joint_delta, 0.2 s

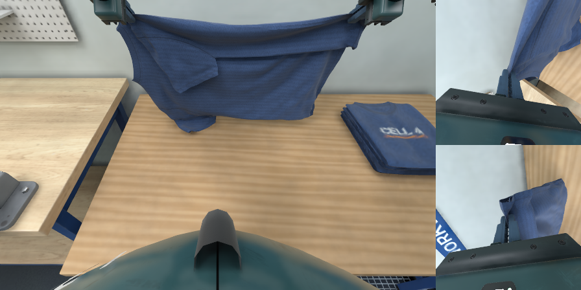R joints 84 42 -53 68 -123 71 -72, 705 -355 1207, 76 1 -66, -66 0 -76, 4. L joints 114 35 -106 74 -104 55 -43, 703 227 1209, 76 0 -65, -65 0 -76, 4. Torso joints 445. Base. Head 0 48. Camera 109 0 1371, 67 0 -74, 0 -100 0

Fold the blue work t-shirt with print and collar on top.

R473516498521500486509497 L496510473525489477527496 B500500500
